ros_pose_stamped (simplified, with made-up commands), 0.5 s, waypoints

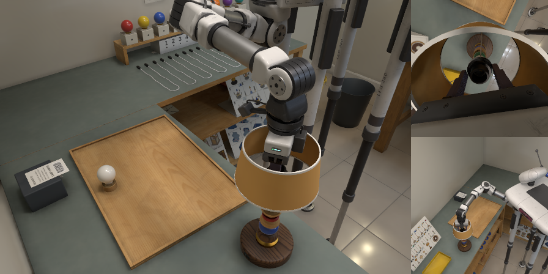R 368 538 271, 0 1 -100, -50 -86 -1, 57. Base. Camera 580 1016 762, -10 -78 -61, -99 14 -3
pose: {position: {x: 0.3681, y: 0.5375, z: 0.2705}, orientation: {x: -0.965, y: 0.260, z: 0.002, w: 0.004}}
gripper: {position: 0.0570}
base: {forward: 0.0000, left: 0.0000, turn_left: 0.000}

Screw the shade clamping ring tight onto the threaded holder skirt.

pose: {position: {x: 0.3679, y: 0.5380, z: 0.2713}, orientation: {x: -0.961, y: -0.278, z: -0.003, w: 0.004}}
base: {forward: -0.0005, left: 0.0003, turn_left: 0.000}
